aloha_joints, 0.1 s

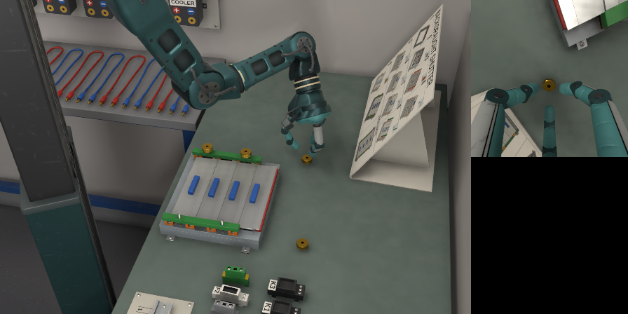R joints -18 18 76 -40 -102 -84, 470 52 56, -1 0 -100, -10 100 0, 37, tips 0 -27 153, 23 13 153, -23 13 152. Torso joints 829. Base. Camera 20 -1009 1022, 18 73 -66, 96 -28 -4
[-0.310, 0.319, 1.335, -0.698, -1.775, -1.466, 0.25, 0.000, -0.027, 0.153, 0.023, 0.013, 0.153, -0.023, 0.013, 0.152, 0.829, 0.000, 0.000, 0.000]

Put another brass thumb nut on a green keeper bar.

[-0.310, 0.328, 1.199, -0.686, -1.675, -1.382, 0.25, 0.000, -0.027, 0.153, 0.024, 0.013, 0.152, -0.023, 0.014, 0.152, 0.829, 0.000, 0.000, 0.001]
